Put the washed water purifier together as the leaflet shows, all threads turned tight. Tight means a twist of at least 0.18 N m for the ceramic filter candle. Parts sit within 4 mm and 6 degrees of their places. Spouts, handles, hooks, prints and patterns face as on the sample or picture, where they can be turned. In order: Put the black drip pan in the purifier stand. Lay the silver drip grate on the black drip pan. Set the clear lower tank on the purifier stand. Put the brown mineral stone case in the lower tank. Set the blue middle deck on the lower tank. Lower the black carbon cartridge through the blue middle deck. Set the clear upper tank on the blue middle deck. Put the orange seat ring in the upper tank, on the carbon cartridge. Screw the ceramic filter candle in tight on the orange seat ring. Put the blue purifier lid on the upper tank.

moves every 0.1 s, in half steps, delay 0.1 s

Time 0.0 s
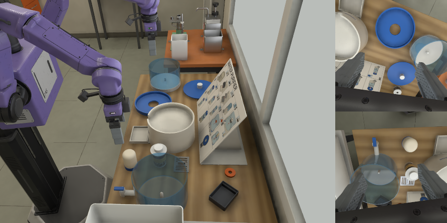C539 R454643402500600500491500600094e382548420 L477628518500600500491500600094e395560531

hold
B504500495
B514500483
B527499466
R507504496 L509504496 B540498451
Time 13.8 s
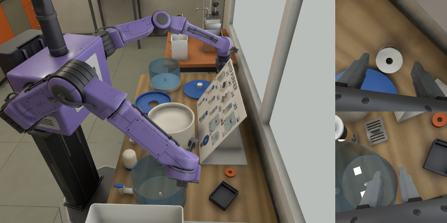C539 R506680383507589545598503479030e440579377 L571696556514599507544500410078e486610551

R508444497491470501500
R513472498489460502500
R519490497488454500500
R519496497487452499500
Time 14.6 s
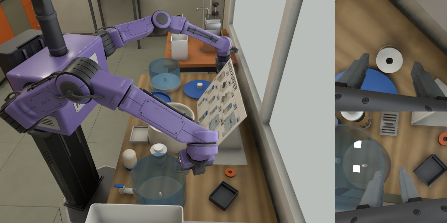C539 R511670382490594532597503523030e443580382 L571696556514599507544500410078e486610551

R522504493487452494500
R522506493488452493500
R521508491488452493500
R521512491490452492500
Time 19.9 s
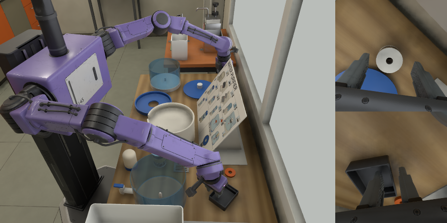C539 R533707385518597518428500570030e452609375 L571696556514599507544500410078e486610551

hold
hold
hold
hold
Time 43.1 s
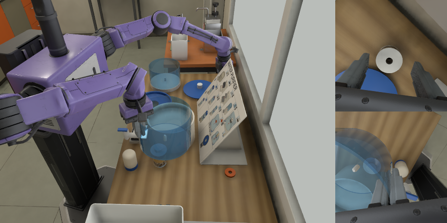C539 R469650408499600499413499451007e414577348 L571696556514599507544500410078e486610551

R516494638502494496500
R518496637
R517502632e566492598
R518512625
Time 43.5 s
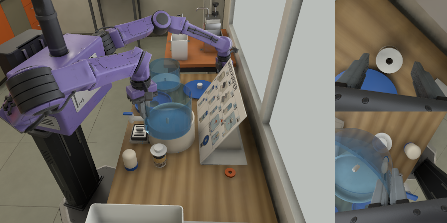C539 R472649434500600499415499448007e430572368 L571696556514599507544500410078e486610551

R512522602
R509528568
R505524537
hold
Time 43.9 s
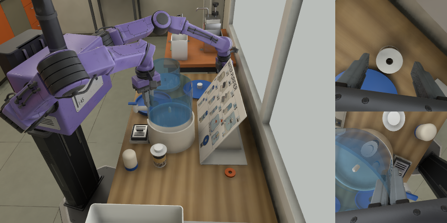C539 R474652449500600499415499448007e436572379 L572696556514599507544500410078e486610551

hold
R500500500
hold
hold
R500514500 L498520501
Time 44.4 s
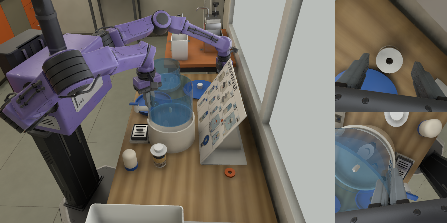C539 R474655451500600499415500448007e438573380 L571696556514599507544500410078e486610551

R499530498502500496500 L498540501
R499540498 L498556501
R502540499 L498556501
R501536502 L499540498
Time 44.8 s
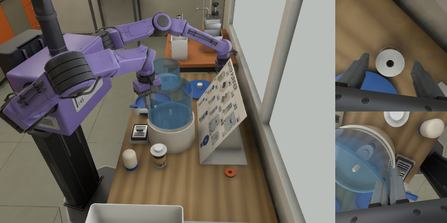C539 R474659451501600500415500448007e439574380 L571701556514599507544500410078e487613550

R500536500 L497520499
R498532501
R499530498e512518500
R500520500
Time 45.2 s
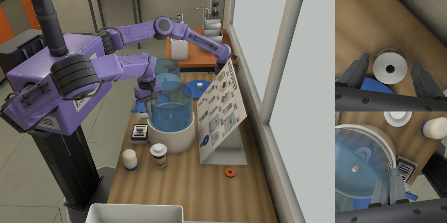C539 R474665451501600500415501448007e441577381 L571706556514599507544500410078e488616549

hold
R500500500
hold
hold
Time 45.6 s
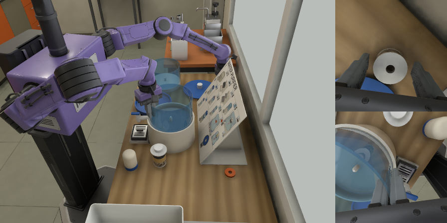C539 R474668451501600500415500448007e442579381 L571706556514599507544500410078e488616549

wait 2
L497496499
L496496501
L494496502
hold
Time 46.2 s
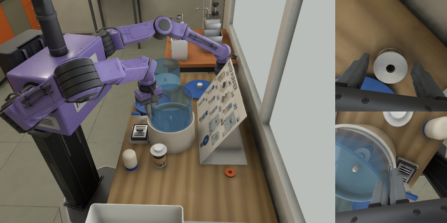C539 R474668451501600500415501448007e442578381 L571706556514599507544500410078e487615549

hold
hold
R500500500500498500540 L500498500500500500460
R500500500500498500540 L500498500500500500460
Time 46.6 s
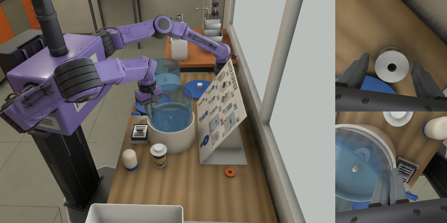C539 R474668451501600500415501448015e442579381 L570706556514599507544500410076e487615550

R500500500500500500540 L500498500500500500460
R500502500502500499513 L501500497500500500490
L501498497500500500490
L499498498500500500490
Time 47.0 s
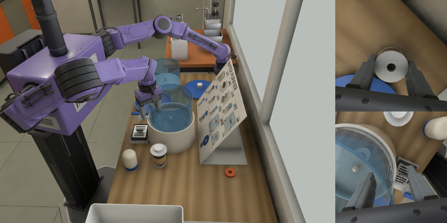C539 R474668451501600500415501447058e442579381 L570706556514599507544500410055e487615550

R499498498500500500500 L500498500
R499480498 L500480500
R500456500 L498452501
R500426500 L492416496
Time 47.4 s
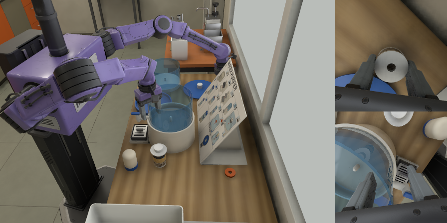C539 R475666451501600500415501447058e441578381 L571703556514599507544500410055e487613551

R499406498 L481388489
R501408490e470470484 L464376478e454420550
R507426474 L448376467
R520450446500508500500 L432388454
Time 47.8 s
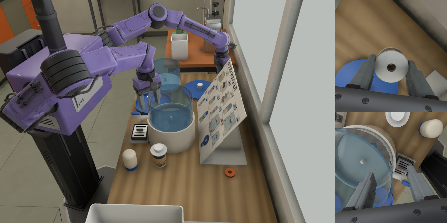C539 R475653450501600500415501447058e437573379 L567687554514599507544500410055e483603555

R532466414500516500500 L418402441
R542480389498522501500 L407418432
R546492374498526501500e469514432 L401428422
R547502371498528501500 L402436413
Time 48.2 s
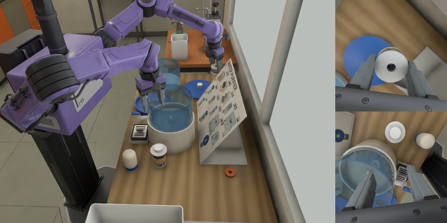C539 R480647437501600500411501455058e432572371 L554671545515599507544500410055e471592564

R547510371500528500500 L410440406e457462514
R549514370500528500500 L423440397e472456494
R549516370500528500500 L436438389e488450474
R547514368498526501500 L448436381501494502500e500438452
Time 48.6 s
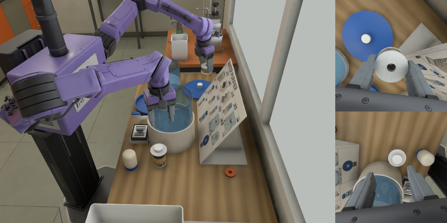C539 R488648415500600500405501470058e428575361 L540661529515599507544500410055e463585568

R547512368498520501500 L458436377500482500500
R543510380498514501500 L459440376498472501500
R536510398 L458442374498464501500
R523506430 L451446374498460501500
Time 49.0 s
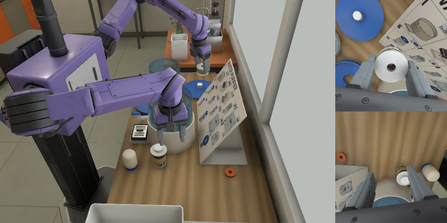C539 R496650394500600500402500481058e425580354 L533650510514599508553500415055e463574558

R514502462 L445448376500458500500
L434454381500458500500e487442408
L424462385498458501500
L413474390498458501500
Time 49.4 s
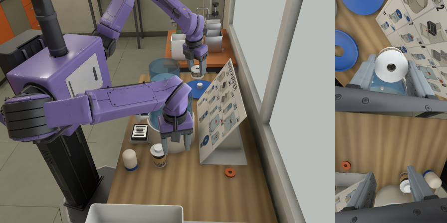C539 R499651387500600500402500482058e424582352 L524642490512599512571500430055e462563542

L403484396498458501500
L400504406498460501500
L400526417499462503500
L411556434499464503500
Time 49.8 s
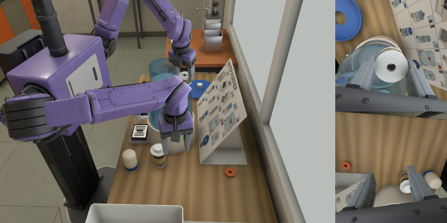C539 R499651387500600500402500482058e424582352 L509640473509599513586499448055e457555529

L424584450499464503500
L441608465498470501500
L457622475
L473618484
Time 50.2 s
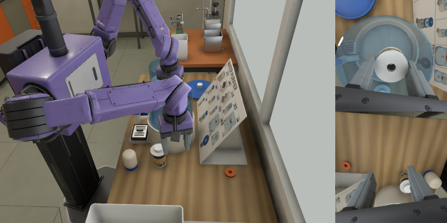C539 R499651388500600500402500481058e424582352 L497654465505599515594500465055e455553517

L485606491
L492574496
hold
hold
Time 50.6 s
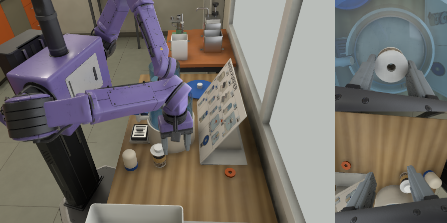C539 R499651388500600500402500481058e424582352 L494671463505599514594500467055e461557507

L498502501
hold
hold
R499500498
R498500497 L501500497 B500500501
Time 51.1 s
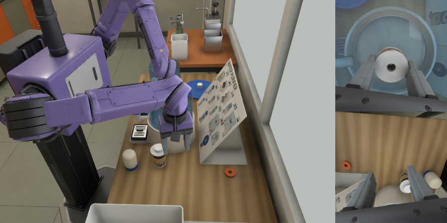C539 R499651388500600500402500481058e424582352 L494671463505599514594500467055e461557507

B500500504
R495500496 L499498496 B500500507
R495500496500502500500 L501498494500502500500 B500500509
R493500493 L500498493 B500500511
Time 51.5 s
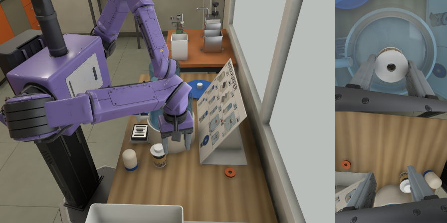C539 R499651389500600500402500480058e425582352 L494671464505599514595500468055e461557507

R491500487500504500500 L498500487500504500500 B500500513
R488500482500504500500 L498500482500504500500e507506493 B500500515
R485498477500506500500 L500498478500506500500e509506492 B500500516
R482498473500506500500 L501498476500508500500e508508490 B500500518
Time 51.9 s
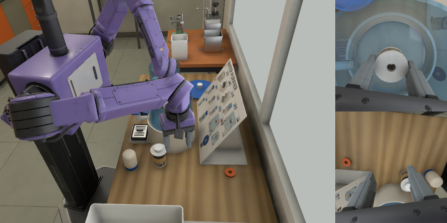C539 R500651390500600500402500479058e427582352 L494671466504599515595500470055e460558509

R480498470500508500500 L501498473500508500500e506508484 B500500520
R477500469500508500500 L499500469500508500500e505508482 B500500521
R475500466500510500500 L499500465500508500500e506508480 B501500522
R473500463500510500500 L499500462500510500500e506508480 B501500523
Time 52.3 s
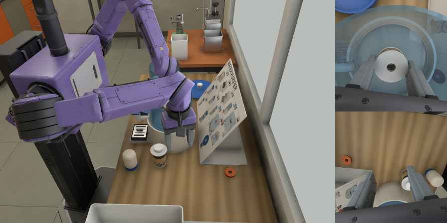C539 R501651392500600500403500477058e430582350 L494671468504599515596500471055e458559511

R473500458500510500500 L501500461500510500500e507508478 B500500525
R473502458500510500500e465512468 L500498460499512498500e507510478 B500500525
R470498458500512500500e464512466 L499498458499512498500e506510477 B500500524
R469500453500512500500 L499498455499512498500 B500500524
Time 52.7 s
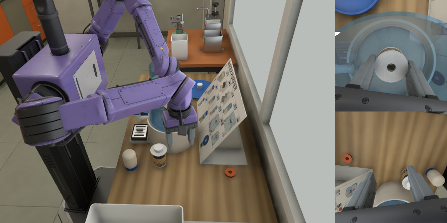C539 R502651393501600500403501476058e432583348 L494671469505599515596500472055e456561512

R468500452500512500500 L501500454500512500500 B500500525
R468500452500512500500 L501498454500512500500 B501500525
R469500453498512501500 L499498455500512500500 B501500524
R469500453499512503500 L500500457500512500500 B500500523
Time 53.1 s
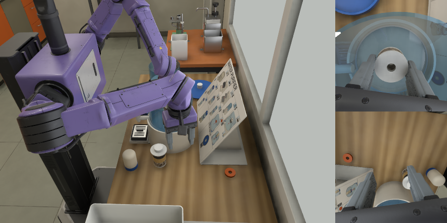C539 R502651393501600500403501476058e434585346 L494671469505599515596500472055e454563513

R469500453498512501500 L500500457500512500500 B500500522
R468498454500512500500 L500498457500512500500 B500500521
R471500457500510500500 L500498457500510500500 B500500519
R473500458500510500500 L500500460500510500500 B500500518
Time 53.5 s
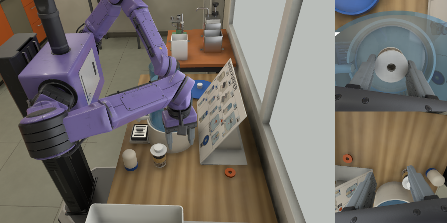C539 R502651393501600500403500477058e434587344 L494671468504599515596500472055e452564513

R475500462500510500500 L500500464499510498500 B500500516
R475500466500510500500 L500500467500510500500 B500500515
R476500468498508501500e473526477 L501498468498508501500 B500500512
R479500471498508501500 L500498471500508500500 B501500510
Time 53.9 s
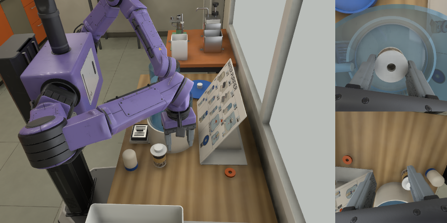C539 R501651392501600500403501478058e434590342 L494671467505599515596500471055e451566512

R482500473 L501500476500506500500 B501500508
R487500477501506502500 L500500478500506500500 B500500506
R489500483 L499500484
R488498486500504500500 L498498487499504498500
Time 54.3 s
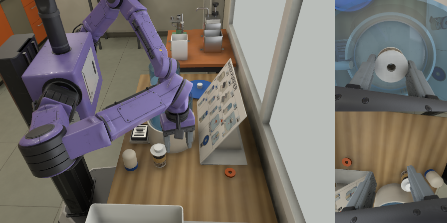C539 R500651390500600500402500479058e433594340 L494671465505599515595500469055e450567511

R490500488 L498498489
R493500490 L499498491500502500500
R497500495500502500500
hold
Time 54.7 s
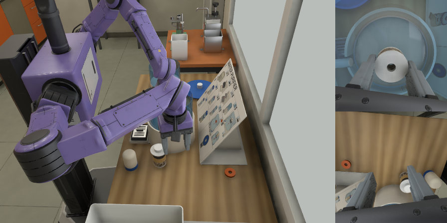C539 R499651388500600500402500481058e431596338 L494671463505599515595500468055e450568510

L500500500
hold
hold
L500512500
L500526500
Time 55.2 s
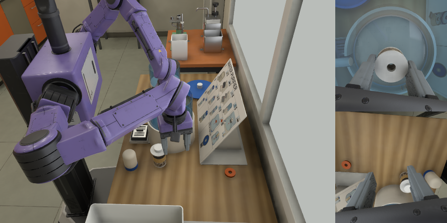C539 R499651388500600500402500481058e431597338 L494671463505599515595500467055e451568510

L500534500
L500534500
L500532500
L500532500e517520501
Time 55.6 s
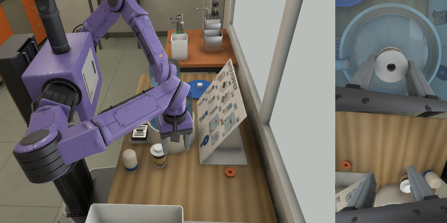C539 R499651388500600500402500481058e431597338 L494676463505599515595500467055e452570508

L500530500e520522506
L500528500e520522508
L501518502
hold
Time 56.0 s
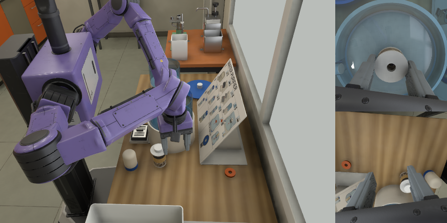C539 R499651388500600500402500481058e431597338 L494682463505599515595500467055e455573509

hold
hold
hold
L498502501500500500539
hold
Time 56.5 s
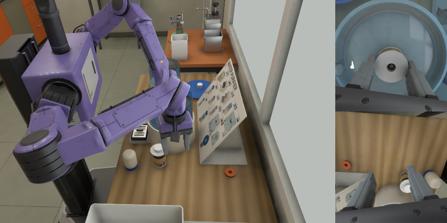C539 R499651388500600500402500481058e431597338 L494682463505599515595500467056e456574509

hold
L500500500
L500494500
L500472500
L500442500
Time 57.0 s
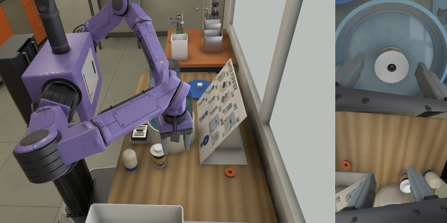C539 R499651388500600500402500481058e431597338 L494682463505599515595500467094e456574509

L501408502
L501382504
L500368514
L500370529
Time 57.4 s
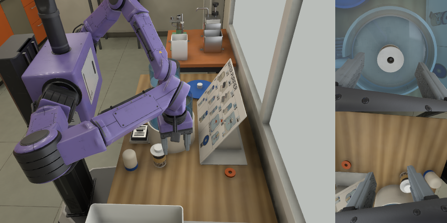C539 R499651388500600500402500481058e431597338 L494667463505599515595500467094e450566514

L500388548498500501500
L502410568e468466579
L502438594495500503500e473474597
L499460615493500504500e471482612
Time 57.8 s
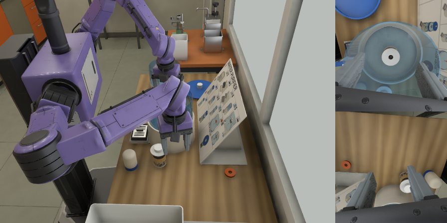C539 R499651387500600500402500481058e431597338 L494650470505599514595499467094e445560522

L495484630491500504500
L490502634489500505500
L484526632489500505500
L478546627489500505500
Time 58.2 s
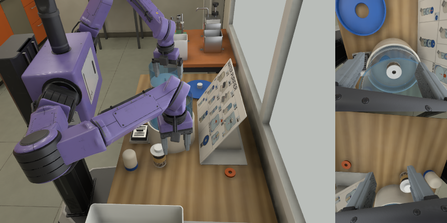C539 R499651388500600500402500481058e431597338 L494645489504600509594499467094e439558542

L471566612492500505500
L466580594492500505500e483536588
L468600571493500504500e501540564
L474618551e520544542
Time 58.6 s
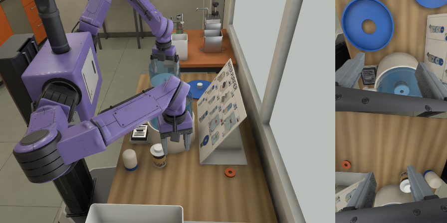C539 R499651388500600500402500481058e431597338 L490654509501600502594500467094e434562559

L481632534e540542517
L487638523
L490634514
L494624509
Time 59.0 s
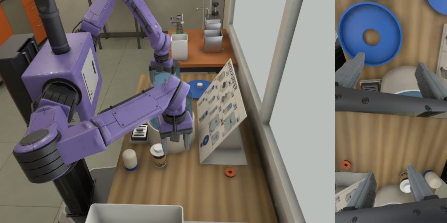C539 R499651388500600500402500481058e431597338 L486678516499600500594501467094e442572563

L498608504499500498500
L499590503
L498560501e533530488
hold
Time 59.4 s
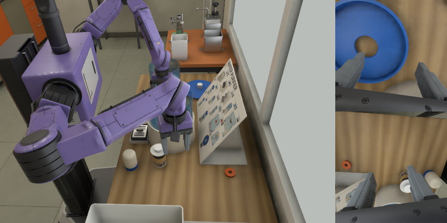C539 R499651388500600500402500481058e431597338 L485694517500600500594501467094e450577560

hold
hold
hold
hold
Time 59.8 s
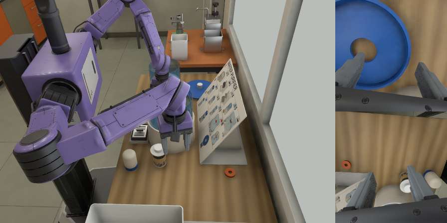C539 R499651388500600500402500481058e431597338 L485698517500600500594500467094e452579560

L502524499
L501548497
L499568498
L499566498
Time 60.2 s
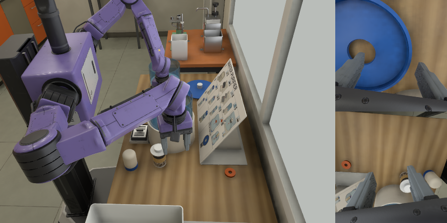C539 R498651388500600500402500481058e431597338 L485703517500600500594500467094e454580558

L500546500
L500524500
hold
hold
